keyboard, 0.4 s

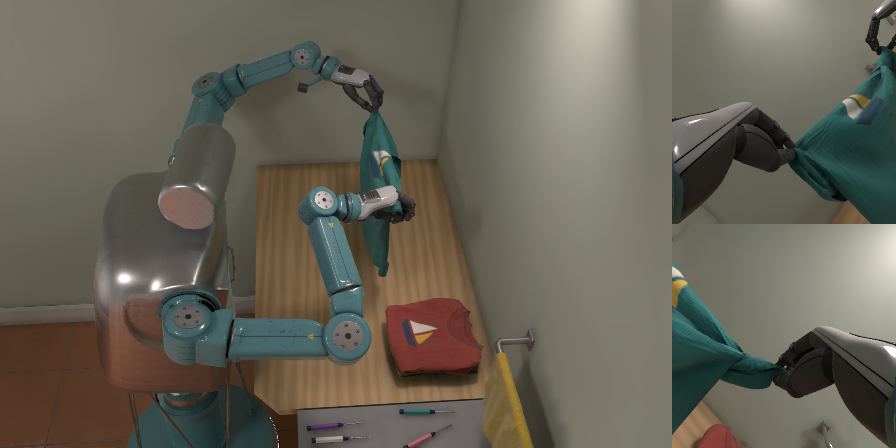R 160 1073 1100, 55 82 18, 78 -57 25, 1, tips 16 44 122, 22 60 125, 4 60 124. L 112 1043 1473, 52 82 -22, -76 57 32, 0, tips 15 -43 123, 21 -56 125, 4 -52 123. Base. Camera 2220, 1 71 71, 100 -2 0

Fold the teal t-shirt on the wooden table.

R> d40 r3 w11 x1 L> d39 r4 w10
